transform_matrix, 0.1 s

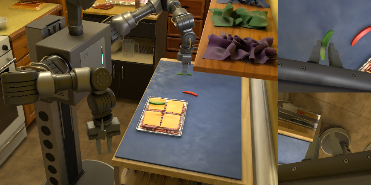R 400 -400 114, 0 0 -100, -76 -65 0, 26. L 466 375 77, 0 0 -100, 34 -94 0, 19. Base. Camera 884 -1220 916, -34 79 -51, 92 40 1
right matrix: 0.649 -0.760 0.003 0.400 -0.760 -0.649 0.001 -0.400 0.001 -0.003 -1.000 0.114; gripper: 0.026
left matrix: 0.940 0.340 0.002 0.466 0.340 -0.940 -0.004 0.375 0.000 0.004 -1.000 0.077; gripper: 0.019
base: 0.000 0.000 0.000

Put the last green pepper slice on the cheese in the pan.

left matrix: 0.945 0.327 0.002 0.472 0.327 -0.945 -0.004 0.336 0.000 0.005 -1.000 0.078; gripper: 0.017
